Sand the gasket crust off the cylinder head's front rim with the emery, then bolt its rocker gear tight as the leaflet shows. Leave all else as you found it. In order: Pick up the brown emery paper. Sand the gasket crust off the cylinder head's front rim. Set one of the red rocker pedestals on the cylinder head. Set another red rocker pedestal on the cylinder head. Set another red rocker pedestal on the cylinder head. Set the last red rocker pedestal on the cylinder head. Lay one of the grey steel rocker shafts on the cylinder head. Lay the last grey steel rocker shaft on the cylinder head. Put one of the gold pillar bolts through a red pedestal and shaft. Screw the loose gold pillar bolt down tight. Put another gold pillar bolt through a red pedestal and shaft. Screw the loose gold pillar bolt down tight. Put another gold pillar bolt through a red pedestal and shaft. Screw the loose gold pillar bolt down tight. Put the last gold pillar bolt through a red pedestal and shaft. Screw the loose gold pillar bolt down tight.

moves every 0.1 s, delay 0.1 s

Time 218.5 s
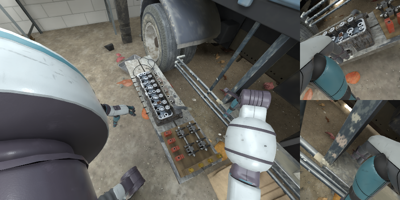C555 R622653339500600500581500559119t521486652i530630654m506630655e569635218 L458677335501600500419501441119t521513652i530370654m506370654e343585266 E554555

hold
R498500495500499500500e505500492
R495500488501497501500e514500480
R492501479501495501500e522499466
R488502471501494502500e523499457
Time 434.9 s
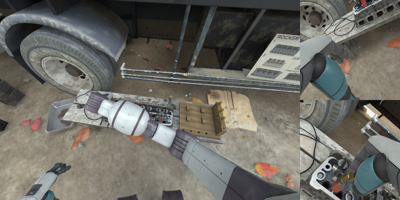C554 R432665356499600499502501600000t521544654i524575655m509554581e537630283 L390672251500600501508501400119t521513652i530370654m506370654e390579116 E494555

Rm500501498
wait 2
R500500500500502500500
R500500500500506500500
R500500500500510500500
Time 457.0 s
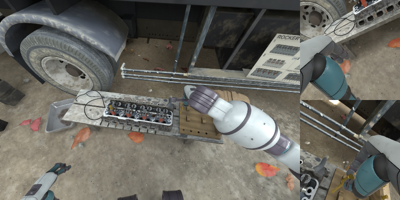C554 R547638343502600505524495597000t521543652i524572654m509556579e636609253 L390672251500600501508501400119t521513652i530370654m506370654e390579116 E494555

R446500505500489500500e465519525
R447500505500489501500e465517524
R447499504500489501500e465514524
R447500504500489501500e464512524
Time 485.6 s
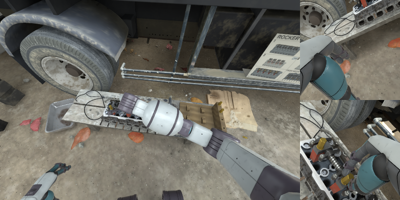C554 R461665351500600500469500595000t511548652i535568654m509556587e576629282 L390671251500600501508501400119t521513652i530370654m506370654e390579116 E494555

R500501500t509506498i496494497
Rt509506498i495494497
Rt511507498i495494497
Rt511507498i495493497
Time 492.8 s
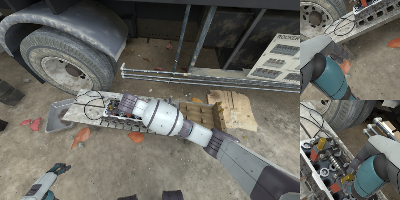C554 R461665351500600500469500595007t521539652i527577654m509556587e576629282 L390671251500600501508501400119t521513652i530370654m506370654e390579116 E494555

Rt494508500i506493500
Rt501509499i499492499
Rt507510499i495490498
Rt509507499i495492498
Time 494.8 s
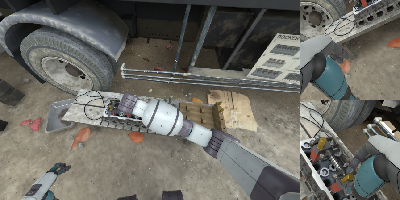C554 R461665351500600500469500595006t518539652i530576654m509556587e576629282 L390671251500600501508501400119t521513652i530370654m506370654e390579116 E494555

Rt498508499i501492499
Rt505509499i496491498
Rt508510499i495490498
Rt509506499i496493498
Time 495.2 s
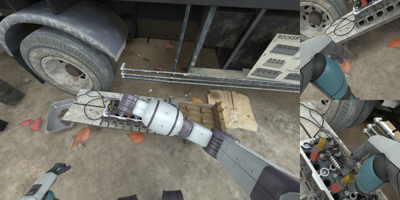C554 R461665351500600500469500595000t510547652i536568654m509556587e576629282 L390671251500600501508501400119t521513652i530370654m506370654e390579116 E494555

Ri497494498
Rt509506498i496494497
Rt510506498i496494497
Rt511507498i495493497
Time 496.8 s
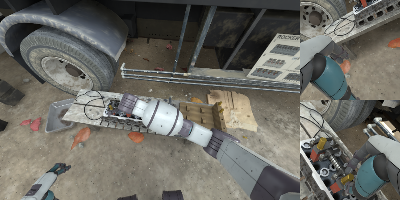C554 R461665351500600500469500595005t515540652i532575654m509556587e576629282 L390671251500600501508501400119t521513652i530370654m506370654e390579116 E494555

Rt503509499i498491498
Rt508510499i495490498
Rt509507499i495493498
Rt509506499
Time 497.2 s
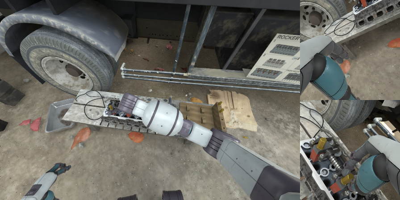C554 R461665351500600500469500595000t511548652i536568654m509556587e576629282 L390671251500600501508501400119t521513652i530370654m506370654e390579116 E494555

hold
Rt509506498i496494497
Rt510507498i495494497
Rt511507497i494493496
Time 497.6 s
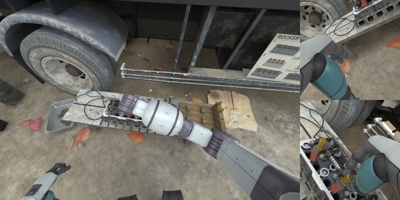C554 R461665351500600500469500595000t513546653i533570655m509556587e576629282 L390671251500600501508501400119t521513652i530370654m506370654e390579116 E494555

Rt511508497
Rt511509497i497491497
Ri498491497
Rt506501500i498500500
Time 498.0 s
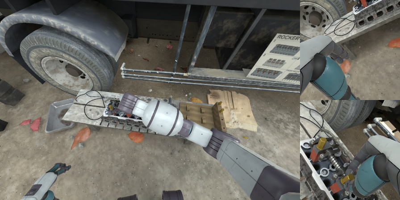C554 R461665351500600500469500595001t519542653i526573654m509556587e576629282 L390671251500600501508501400119t521513652i530370654m506370654e390579116 E494555

Rt504498499i499502499
Rt502497499i499504499
Rt498498499i501503499
Rt492500500i507500500
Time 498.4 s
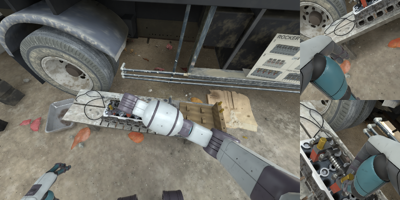C554 R461665351500600500469500595005t524540652i524575654m509556587e576629282 L390671251500600501508501400119t521513652i530370654m506370654e390579116 E494555

Rt487504500i512496500
Rt486507500i512493500
Rt492508500i507493500
Rt500508499i500492499
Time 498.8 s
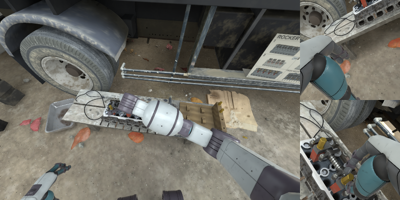C554 R461665351500600500469500595002t512542652i535573654m509556587e576629282 L390671251500600501508501400119t521513652i530370654m506370654e390579116 E494555

Rt507509499i496491498
Rt509509499i495491498
Rt509506499i496494498
Ri496494498
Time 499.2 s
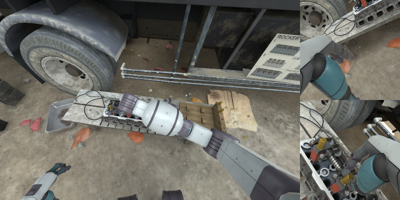C554 R461665351500600500469500595000t511548652i535568654m509556587e576629282 L390671251500600501508501400119t521513652i530370654m506370654e390579116 E494555

Rt509506498i496494497
Rt510506498i495494497
Rt511507498i495493497
Rt511508498i495493497
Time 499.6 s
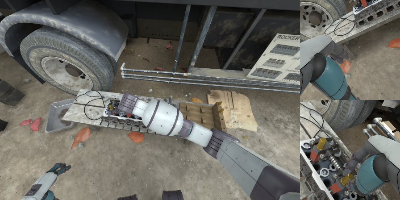C554 R461665351500600500469500595000t513545653i532570654m509556587e576629282 L390671251500600501508501400119t521513652i530370654m506370654e390579116 E494555

Rt511509497i496492497
Rt510510497
hold
Rt505499499i499501499
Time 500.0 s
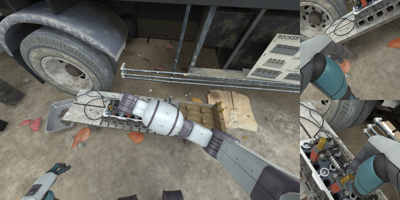C554 R461665351500600500469500595002t520542653i525573655m509556587e576629282 L390671251500600501508501400119t521513652i530370654m506370654e390579116 E494555

Rt504497499i499504499
Rt501497499
R500500500t495498500i504502500
Rt489502500i510498500
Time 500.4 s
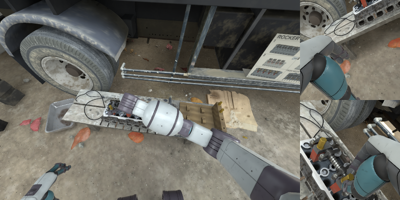C554 R461665351500600500469500595006t524540652i524576654m509556587e576629282 L390671251500600501508501400119t521513652i530370654m506370654e390579116 E494555

Rt486506500i513494500
Rt489508500i509493500
Rt497508499i503492499
Rt504509499i497491498
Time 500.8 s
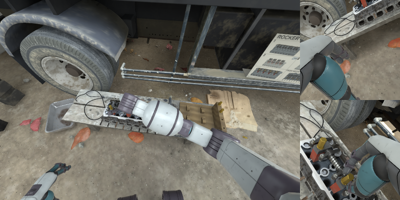C554 R461665351500600500469500595000t510543653i537572654m509556587e576629282 L390671251500600501508501400119t521513652i530370654m506370654e390579116 E494555

Rt508510499i495490498
Rt509506500i496493499
Rt509506499i496494498
Ri496494497
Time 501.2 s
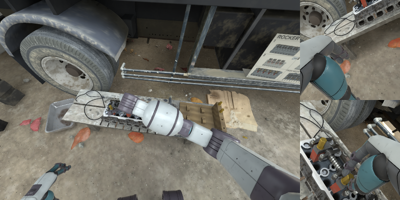C554 R461665351500600500469500595000t511547653i535568655m509556587e576629282 L390671251500600501508501400119t521513652i530370654m506370654e390579116 E494555

Rt509506498i495494497
Rt510507497i495493496
Rt511507497i495493496
Rt511508497i496492497
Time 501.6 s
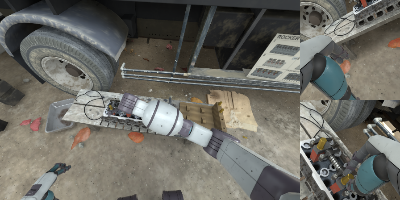C554 R461665351500600500469500595000t515545653i531571655m509556587e576629282 L390671251500600501508501400119t521513652i530370654m506370654e390579116 E494555

Rt510509497i496491497
Rt509510497
Rt504500499i498500499
Rt503498499i500503499
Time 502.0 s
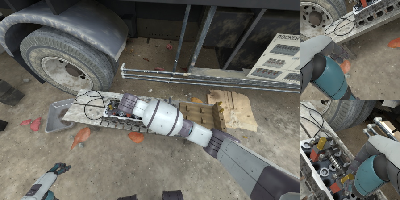C554 R461665351500600500469500595002t522542653i524573654m509556587e576629282 L390671251500600501508501400119t521513652i530370654m506370654e390579116 E494555

Rt502497499i500504499
Rt498498500i503502500
Rt491500500i508500500
Rt486504500i512496500
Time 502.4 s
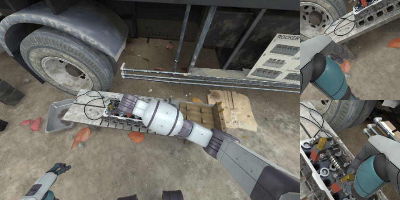C554 R461665351500600500469500595007t524539652i525577654m509556587e576629282 L390671251500600501508501400119t521513652i530370654m506370654e390579116 E494555

Rt487507500i512493500
Rt494508500i506492500
Rt502509500i499491499
Rt507510499i494490498
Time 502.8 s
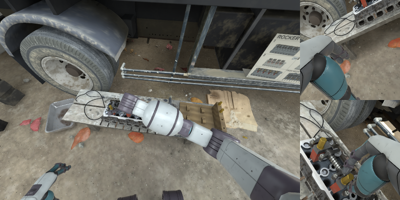C554 R461665351500600500469500595000t509544652i538571654m509556587e576629282 L390671251500600501508501400119t521513652i530370654m506370654e390579116 E494555

Rt509507499
Ri496494498
Rt509506499i497494497
Rt509506498i496494497
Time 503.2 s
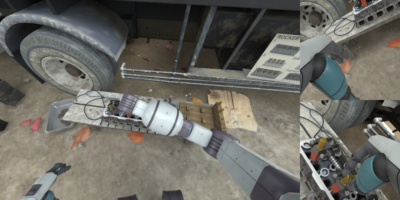C554 R461665351500600500469500595000t512547653i534568655m509556587e576629282 L390671251500600501508501400119t521513652i530370654m506370654e390579116 E494555

Rt510506498i495494497
Rt511507497i495493496
Rt511508497i495492496
Rt511509497i496491497
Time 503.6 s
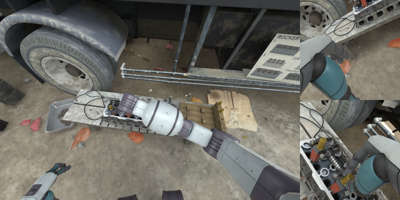C554 R461665351500600500469500595000t516544653i530572655m509556587e576629282 L390671251500600501508501400119t521513652i530370654m506370654e390579116 E494555

Ri497491497
Rt506501500i498500500
Rt503499499i499502499
Rt502497499i499504499
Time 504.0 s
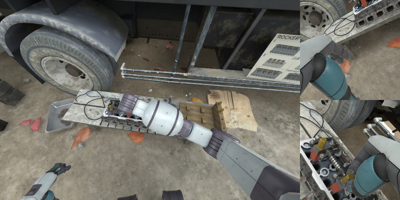C554 R461665351500600500469500595002t522542653i524574655m509556587e576629282 L390671251500600501508501400119t521513652i530370654m506370654e390579116 E494555

Rt499497499i500503499
Rt494499500i506501500
Rt488503500i511497500
Rt486507500i513493500
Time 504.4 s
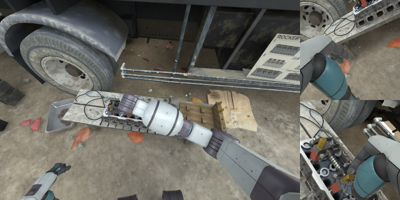C554 R461665351500600500469500595007t522539652i525577654m509556587e576629282 L390671251500600501508501400119t521513652i530370654m506370654e390579116 E494555

Rt490508500i508493500
Rt499508499i502492499
Rt505509499i496491498
Rt508509499i495490498
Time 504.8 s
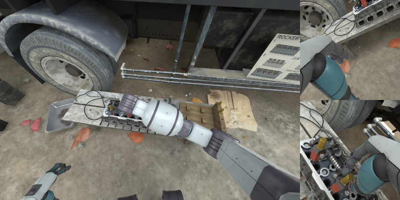C554 R461665351500600500469500595000t509546652i537570654m509556587e576629282 L390671251500600501508501400119t521513652i530370654m506370654e390579116 E494555

Rt509506499i496493498
Ri496494498
R500501500t509506498i496494497
Rt510506498i495494497
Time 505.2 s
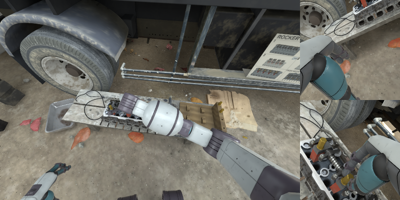C554 R461665351500600500469500595000t512547653i534569654m509556587e576629282 L390671251500600501508501400119t521513652i530370654m506370654e390579116 E494555

Rt510507498i495494497
Rt511507498i495493497
Rt511509497i495492497
Rt511509497
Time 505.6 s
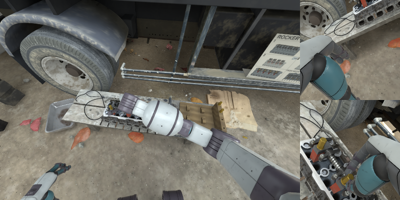C554 R461665351500600500469500595000t516544653i529572655m509556587e576629282 L390671251500600501508501400119t521513652i530370654m506370654e390579116 E494555

hold
Rt505500499i499501499
Rt503497499i500504499
Rt501497499i500504499
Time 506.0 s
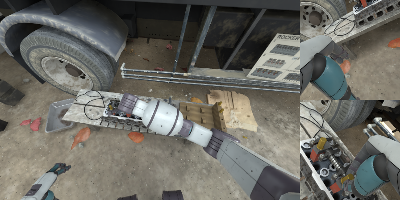C554 R461665351500600500469500595003t523541653i524573654m509556587e576629282 L390671251500600501508501400119t521513652i530370654m506370654e390579116 E494555

R500500500t496498500i504502500
Rt490501500i509499500
Rt486505500i512495500
Rt488507500i511493500
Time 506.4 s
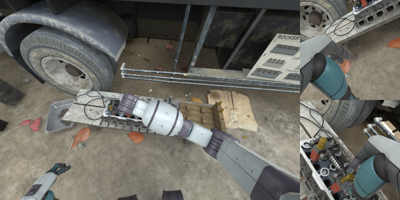C554 R461665351500600500469500595007t520539652i528577654m509556587e576629282 L390671251500600501508501400119t521513652i530370654m506370654e390579116 E494555

Rt495508500i504492500
Rt503509499i498491498
Rt508510499i495490498
Rt509507499i495493498
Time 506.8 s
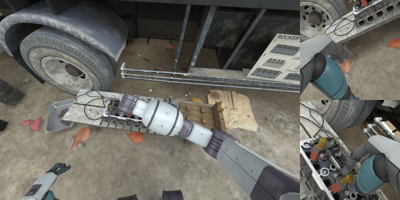C554 R461665351500600500469500595000t510547652i537568654m509556587e576629282 L390671251500600501508501400119t521513652i530370654m506370654e390579116 E494555

Ri496494498
Rt509506499i496494497
Rt509506498i496494497
Rt510506498i495494497
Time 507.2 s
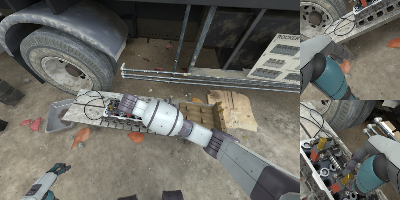C554 R461665351500600500469500595000t512546653i534569654m509556587e576629282 L390671251500600501508501400119t521513652i530370654m506370654e390579116 E494555

Rt511507497i495493497
Rt511508497i495492497
Rt510509497i496491497
Rt509510497
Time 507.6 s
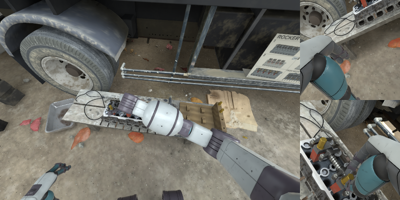C554 R461665351500600500469500595001t518543653i528572655m509556587e576629282 L390671251500600501508501400119t521513652i530370654m506370654e390579116 E494555

Rt505501499i498500499
Rt504498499i500502499
Rt502497499i499504499
Rt499498500i502503500
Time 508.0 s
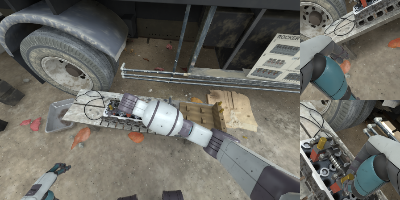C554 R461665351500600500469500595004t523541653i524575654m509556587e576629282 L390671251500600501508501400119t521513652i530370654m506370654e390579116 E494555

Rt492500500i507500500
Rt487504500i512496500
Rt486507500i512493500
Rt492508500i507493500
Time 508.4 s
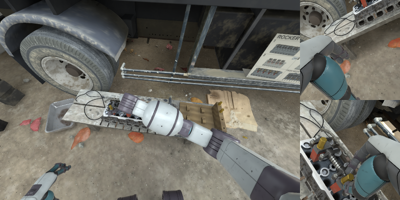C554 R461665351500600500469500595005t517540652i531576654m509556587e576629282 L390671251500600501508501400119t521513652i530370654m506370654e390579116 E494555

Rt500508500i500492499
Rt507510499i496491498
Rt508509498i495490497
Rt509506499i496494498
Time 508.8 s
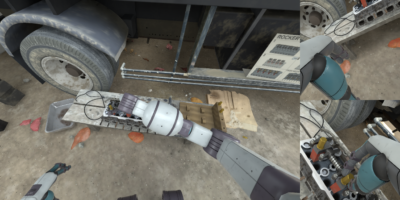C554 R461665351500600500469500595000t510548653i536568654m509556587e576629282 L390671251500600501508501400119t521513652i530370654m506370654e390579116 E494555

hold
Rt510505498i496494497
Rt510506498i495494497
Rt511506498i494494497
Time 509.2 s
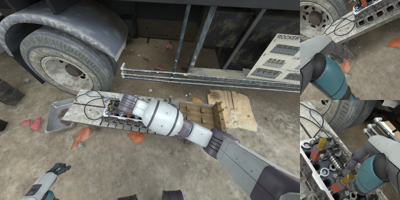C554 R461665351500600500469500595000t513546653i534569655m509556587e576629282 L390671251500600501508501400119t521513652i530370654m506370654e390579116 E494555

Rt511508498i495493497
Rt511509497i496492497
Ri497491497
Rt509510497
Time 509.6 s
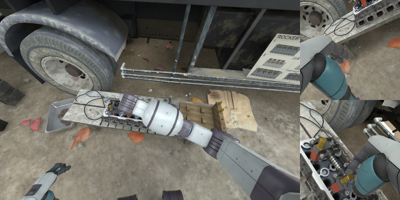C554 R461665351500600500469500595001t518543653i527573655m509556587e576629282 L390671251500600501508501400119t521513652i530370654m506370654e390579116 E494555

Rt504499499i498501499
Rt503497499i499504499
Rt500497499i500504499
R500500500t495498500i505502500
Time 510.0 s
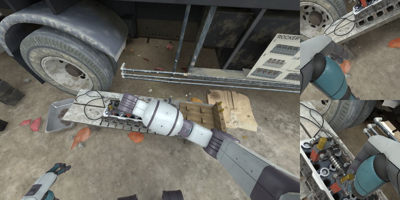C554 R461665351500600500469500595004t524540653i524575654m509556587e576629282 L390671251500600501508501400119t521513652i530370654m506370654e390579116 E494555

Rt489502500i510498500
Rt486506500i513494500
Rt489508500i509492500
Rt497508499i503492499
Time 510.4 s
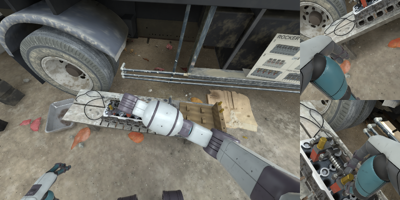C554 R461665351500600500469500595004t514541652i533575654m509556587e576629282 L390671251500600501508501400119t521513652i530370654m506370654e390579116 E494555

Rt504509499i497491498
Rt508510499i495490498
Rt509506499i496493498
Ri496494498
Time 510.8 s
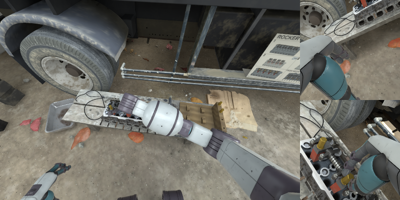C554 R461665351500600500469500595000t511548652i536568654m509556587e576629282 L390671251500600501508501400119t521513652i530370654m506370654e390579116 E494555

Rt509506499i496494497
Rt510506498i496494497
Rt510506498i495494497
Rt511507497i495493496
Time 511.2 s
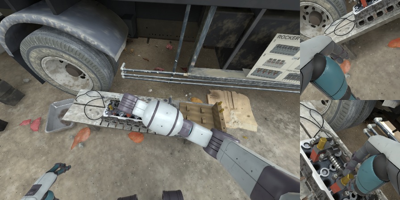C554 R461665351500600500469500595000t513546653i533570655m509556587e576629282 L390671251500600501508501400119t521513652i530370654m506370654e390579116 E494555

Rt512508497i495492496
Ri496491497
Rt511510497i498491497
Rt506500500i498500500
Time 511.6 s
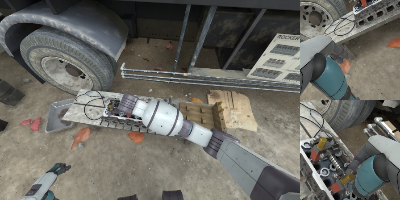C554 R461665351500600500469500595001t519543652i526573654m509556587e576629282 L390671251500600501508501400119t521513652i530370654m506370654e390579116 E494555

Rt504497500i499503500
Rt502496499i499504499
Rt498498499i503502499
Rt491501500i508500500
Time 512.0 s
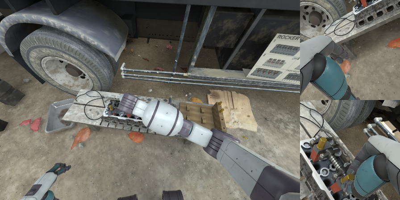C554 R461665351500600500469500595006t524540653i524576654m509556587e576629282 L390671251500600501508501400119t521513652i530370654m506370654e390579116 E494555

Rt486505500i512496500
Rt487507500i511493500
Rt494508500i506492500
Rt502509500i499492499
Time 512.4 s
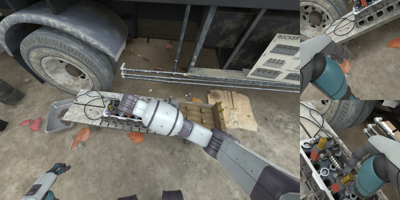C554 R461665351500600500469500595001t511543652i535573654m509556587e576629282 L390671251500600501508501400119t521513652i530370654m506370654e390579116 E494555

Rt507510499i495490498
Rt510507499
Ri496493498
hold
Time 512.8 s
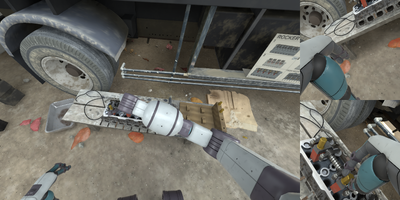C554 R461665350500600500469500595000t510548653i535569655m509556587e576629282 L390671251500600501508501400119t521513652i530370654m506370654e390579116 E494555

Rt510506498i496494496
Rt511506498i495494496
Rt512506497i494493496
Rt512507498i494492497
